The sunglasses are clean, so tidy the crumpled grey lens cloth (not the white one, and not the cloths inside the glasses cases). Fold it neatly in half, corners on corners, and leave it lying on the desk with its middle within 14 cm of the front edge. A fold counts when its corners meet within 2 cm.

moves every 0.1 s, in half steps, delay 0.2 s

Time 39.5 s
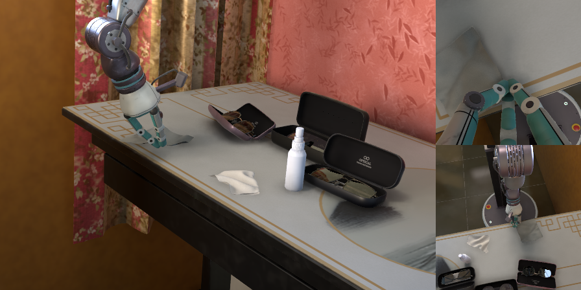C520 R481613551540588524473536411000t500496624i503502628m495503628e479511550

R504498486500504500500t500497500i502501496m499501496
R502496485500504500500t500488500i509505497m491505496
R501492487500504500500t500492500m492504499
R501480491m494504500
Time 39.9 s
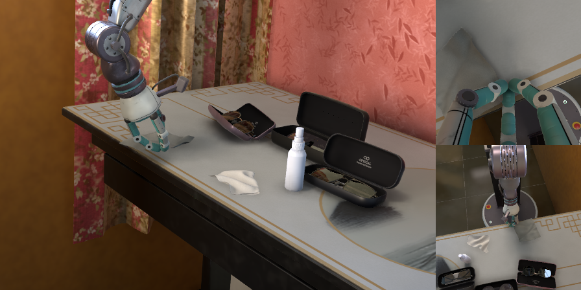C520 R482614548541588522470536412004t500491623i507504624m493504623e480512547

R500468496t500498500
R501460498
R501456503498496499500
R502458520493480500500
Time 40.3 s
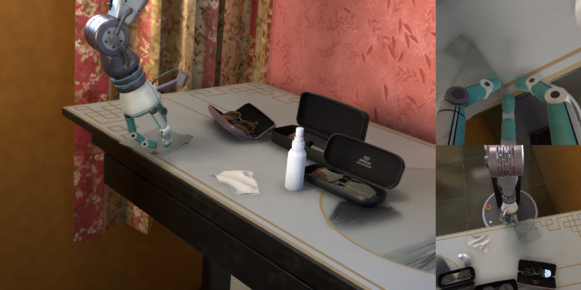C520 R482610547542588521468536412019t500483623i514508623m486508623e482508547

R502464540487464502500
R503474558483452502500
R504480565481448501500
R504484560484452500500
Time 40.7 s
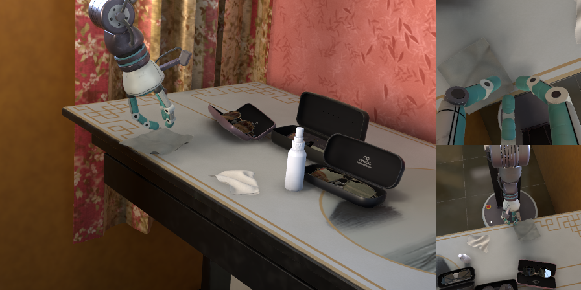C520 R483601551538590522480532407020t500483623i514508623m486508623e481498550

R501486549487462502500
R500492528493478500500
hold
hold
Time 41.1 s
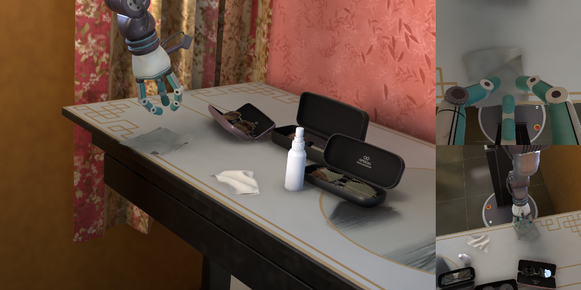C520 R483598563530593523513520403020t500483623i514508623m486508623e476489558

hold
hold
hold
R492516498492496509500
R484534495485492517500
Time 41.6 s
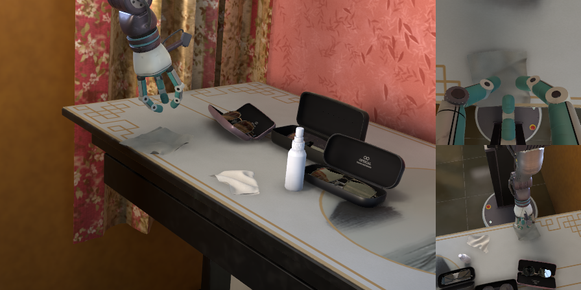C520 R483598565530593523516519403020t500483623i514508623m486508623e475489558

R480544495481490521500
R478546494480490523500
R480544495482492522500
R482540494484492519500
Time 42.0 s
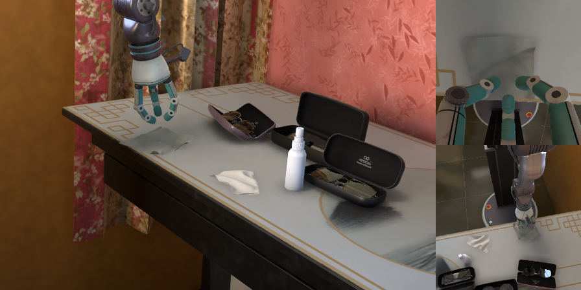C520 R480605564517598514520510403020t500483623i514508623m486508623e474492560

R489534496491496511500
R495526497
R498522499500500500500
R501518498t500497500i503502500m497502500
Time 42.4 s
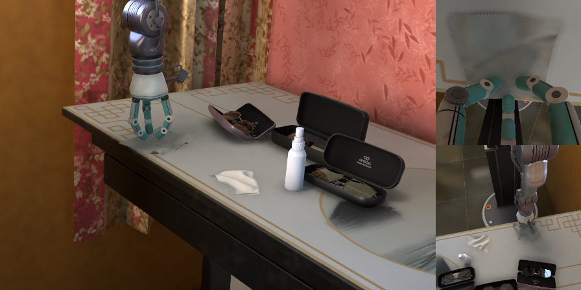C520 R476614563506600505523503403020t500483623i514508623m486508623e473499561

R503510499499500502500
R503504502t500495500i505503500m495503500
R505500503499500502500
R505498503499500502500t500495500i505503500m495503500
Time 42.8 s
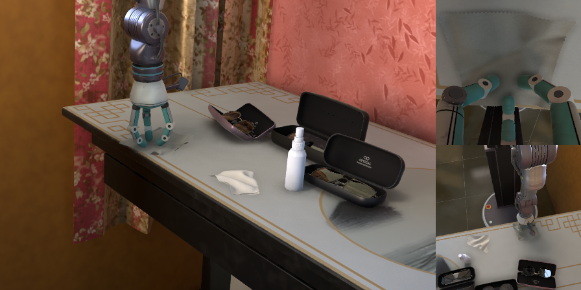C520 R477617563505600504523503403026t500480623i517510623m483510623e473503561

R505498503499500502500
R505498503t500495500i505503500m495503500
R505500503499500502500t500496500
R505500503t500495500i505503500m495503500
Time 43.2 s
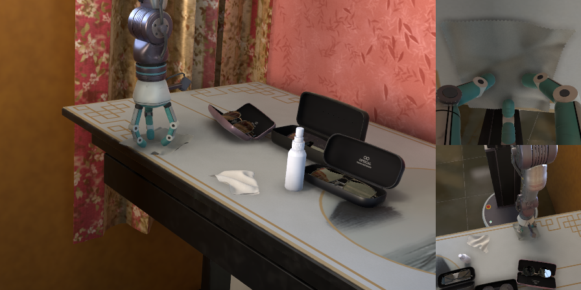C520 R478617564504600503523502403036t500475623i521512623m479512623e473502561

R505498503t500496500
R505498503t500495500i505503500m495503500
R505500503499500502500t500495500
R505500503t500495500i505503500m495503500
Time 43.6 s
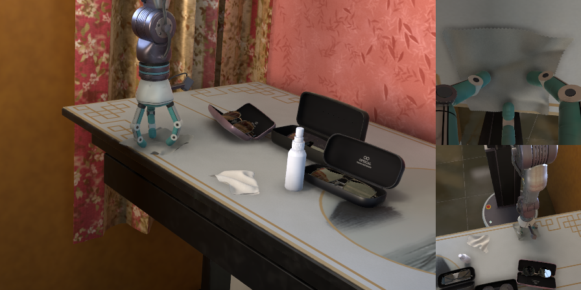C520 R479617565504600503523502403047t500470623i526515623m474515623e473503561

R505498503t500495500
R503498502t500495500i505503500m495503500
R503498502t500495500
R506500501t500495500i505503500m495503500
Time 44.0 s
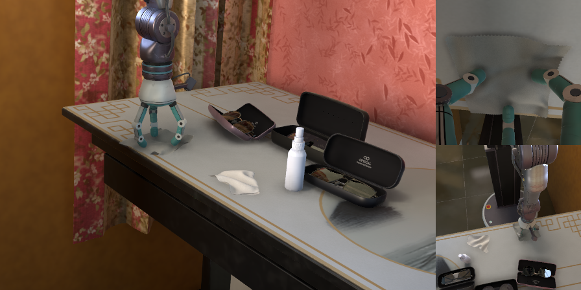C520 R480617567503600502523501403059t500464623i531518623m469518623e473503561

R506500501t500495500i504503500m495503500
R505500503t500495500i505503500m495503500
R505498503499500502500t500495500i504503500m496503500
R505498503t500495500i505503500m495503500
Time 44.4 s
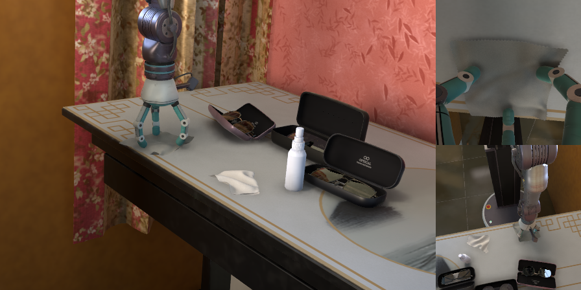C520 R481617567503600502523501403070t500458623i536521623m464521623e473503561

R505498503t500495500i504503500
R503500502t500495500i505503500m495503500
R505500503t500495500i504502500m496502500
R505498503t500496500i504502500m496502500
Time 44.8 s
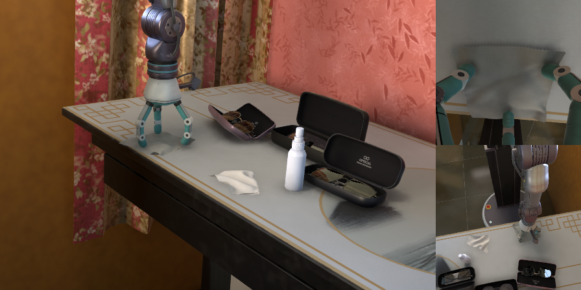C520 R482617568502600501523501403082t500452623i541524623m459524623e473503561

R503498502t500496500i504502500m496502500
R503500502t500496500i504502500m496502500
R505500503t500495500i505503500m495503500
R505498503
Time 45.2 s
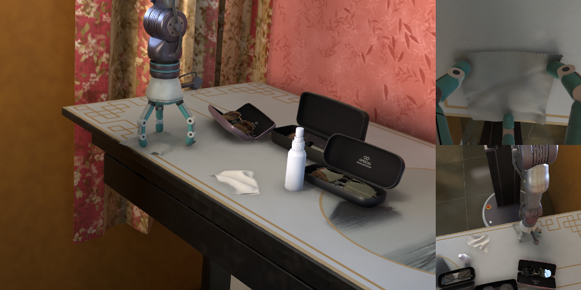C520 R483617569502600502523501403093t500447623i546526623m454526623e473503561

R503498502t500495500i505503500m495503500
R503500502
R505500503t500494500i505503500m495503500
R505496503
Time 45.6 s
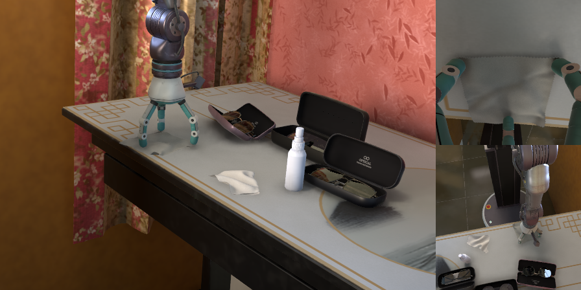C520 R484617571502600502523501403105t500441624i551529623m449529623e473504561

R503486499
R499478497500496500500t500506500i495497500m506497500
R498474496500482500500t500514500i490494500m511494500
R494474494500466500500i490494500m510494500
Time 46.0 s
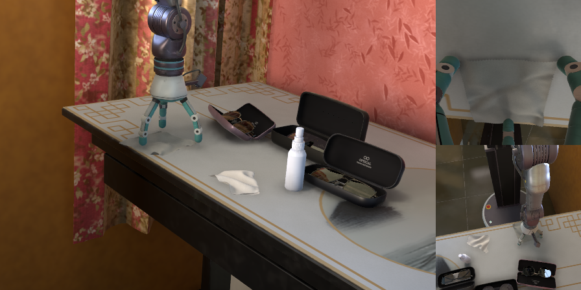C520 R485615571502600501523501403114t500436623i555532623m445532623e473503561

R492480490499444497500i491495500m510494500
R489488487500426496500t500504500i490494500m509495500
R489492487501416494500t500503500i496498500m504498500
R487494486499416495500t500504500i496498500m504498500
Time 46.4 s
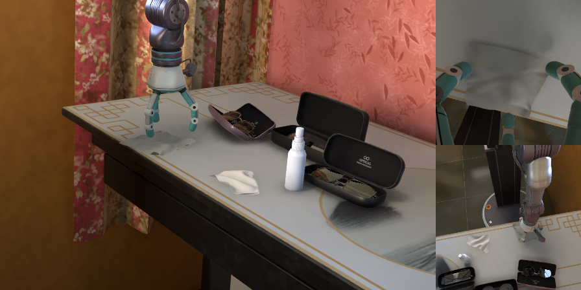C520 R483611570503600502552500415087t500450624i544525623m457525623e473498561

R486494487499420495500t500504500i500500499m501500500
R488494488499428495500t500499500i493496500m507496500
R493496492499454497500t500501500i498499500m502499500
Rt500503500
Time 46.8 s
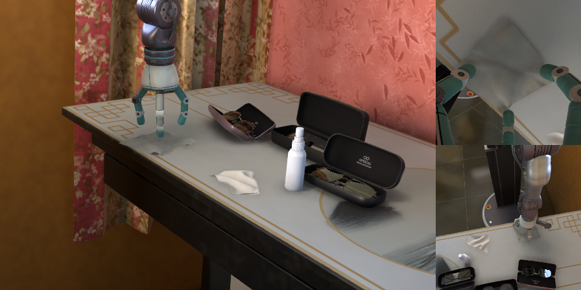C520 R481610568505600504591497459077t500454624i539523623m461522623e473496561

R499500497500498500500t500506499i494497499m505497499
Rt500503500i501500500m499501500
Rt500501500
hold
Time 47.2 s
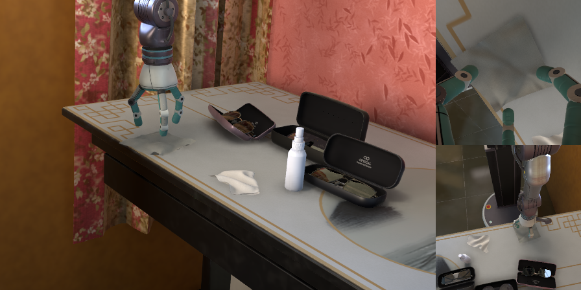C520 R480609567505600504596496472068t500457623i534520623m466520623e473495561

R501504498499500502500
R501508498498500503500
R501510498498502503500
R499510497498502503500
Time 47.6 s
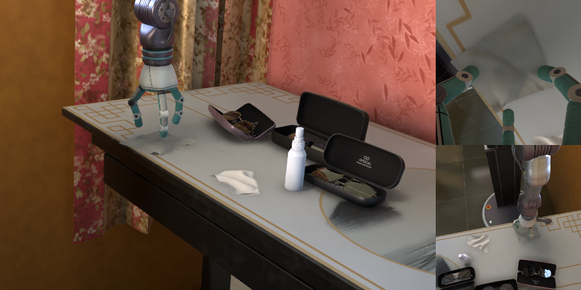C520 R480610567505600504596497472072t500457623i537521623m463521623e473496561

R499510497498500503500
R499510497498500503500
R501510498498500503500
R499510497497500505500
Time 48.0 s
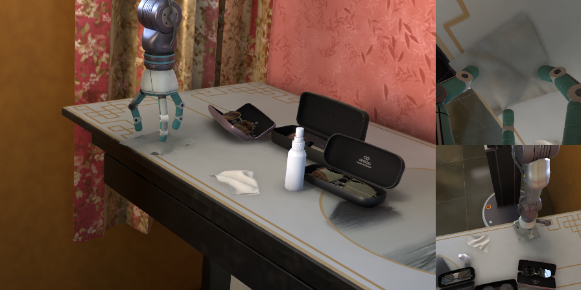C520 R480613567502600502596498471072t500457623i537521623m463521623e473498561

R499510497
R501510498498500503500
R501510498
R501510498
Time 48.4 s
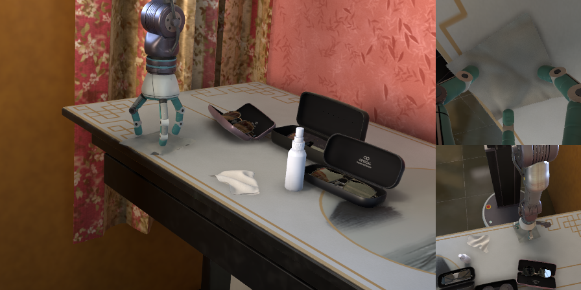C520 R480615567500600499596500471072t500457623i537521623m463521623e473501561

R499510497
R499510497
R499510497
R499510497t500497500i502501500m498501500
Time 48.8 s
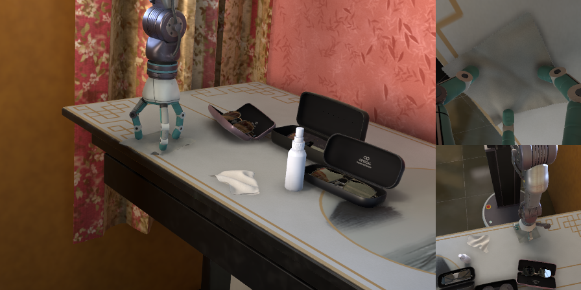C520 R480617567499600499596501471072t500457623i537521623m463521623e473503561

R499498497i503502500
Rm497502500
Rm498501500
hold
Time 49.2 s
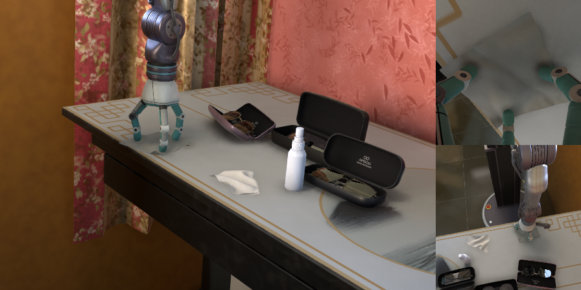C520 R480618567499600499596501471076t500455623i539522623m462522623e473504561

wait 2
R498500496t500498500i502501500m498501500
R496500495500502500500t500495500i504503500m495503500
R496500495500504500500
R496500495500504500500t500495500i505503500m495503500
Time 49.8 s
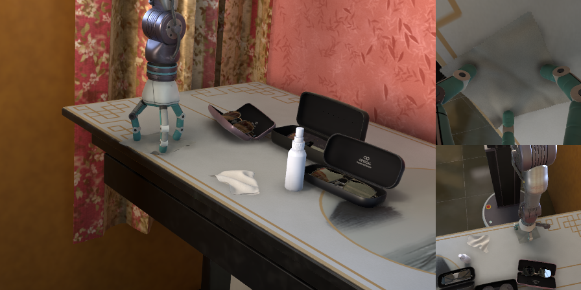C520 R480618567499600499596501471079t500454623i540523623m460523623e473504561

R497500494500504500500t500496500i506503500
R497500494t500496500i507504500m497502500
R494500494500502500500t500496500i507504500m497502500
R494500494t500496500i507504500m496502500
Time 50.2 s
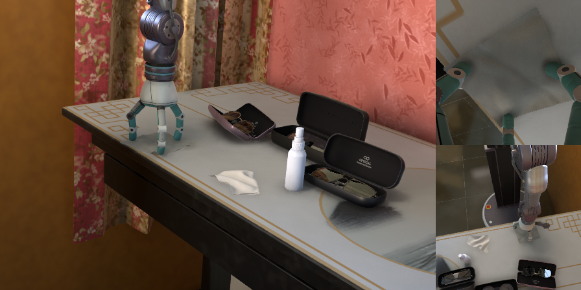C520 R479618566499600499595501468091t500448623i546526623m455526623e473504561

R494500494t500496500i507504500m496502500
R497500494t500495500i506503499m496503500
R496500495t500495500i505503499m496502500
R494500494t500495500m495503500
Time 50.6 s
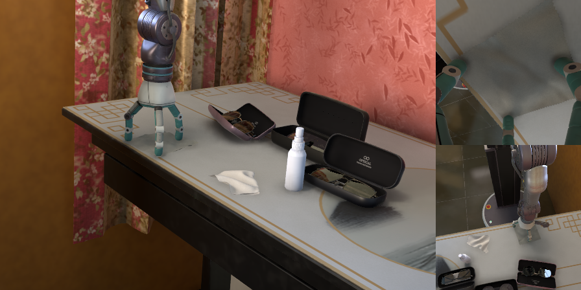C520 R478618565499600499595501468104t500443624i554531623m451528623e473504561

R494500494t500496500i500500501
R495500493
Ri498499501
hold
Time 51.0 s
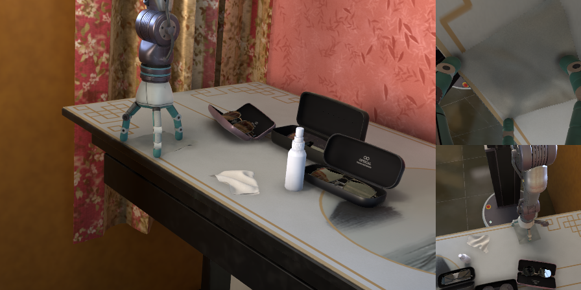C520 R477618564499600499595501468115t500437624i557533623m445532623e473504561

Ri497498501
Rt500500499
Ri497498500
R492500493
R485500486500502500500
R479500481t500500501
